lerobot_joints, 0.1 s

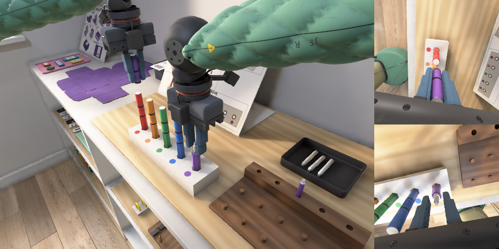R joints 116 16 -102 114 -69 76 -77, 574 138 120, 0 0 -100, -18 -98 0, 24. L joints 116 67 -95 120 108 -101 127, 615 351 217, 0 0 -100, 95 -31 0, 17. Torso joints 485. Camera 277 -103 435, 62 55 -56, 63 -78 -6
{"right_j1.pos": 115.5, "right_j2.pos": 15.8, "right_j3.pos": -102.0, "right_j4.pos": 113.5, "right_j5.pos": -69.2, "right_j6.pos": 76.4, "right_j7.pos": -76.7, "right_grip.pos": 22, "left_j1.pos": 116.5, "left_j2.pos": 66.6, "left_j3.pos": -95.1, "left_j4.pos": 120.0, "left_j5.pos": 108.3, "left_j6.pos": -101.1, "left_j7.pos": 126.8, "left_grip.pos": 15, "t1.pos": 485.4}

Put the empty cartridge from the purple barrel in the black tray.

{"right_j1.pos": 115.5, "right_j2.pos": 15.8, "right_j3.pos": -102.0, "right_j4.pos": 113.4, "right_j5.pos": -69.2, "right_j6.pos": 76.4, "right_j7.pos": -76.8, "right_grip.pos": 0, "left_j1.pos": 116.5, "left_j2.pos": 66.6, "left_j3.pos": -95.1, "left_j4.pos": 119.9, "left_j5.pos": 108.3, "left_j6.pos": -101.1, "left_j7.pos": 126.8, "left_grip.pos": 11, "t1.pos": 485.3}
